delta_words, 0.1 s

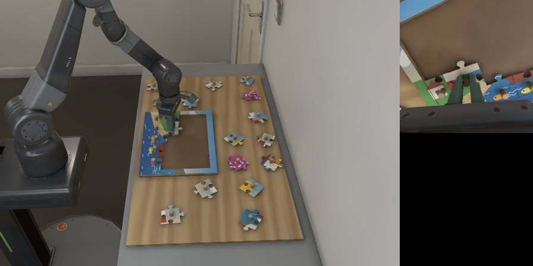R -109 935 1069, 0 100 0, -26 0 -97, 12. Base. Camera 975, 0 67 74, 100 1 0

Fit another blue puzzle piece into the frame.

R down 2 close 12 B500500500
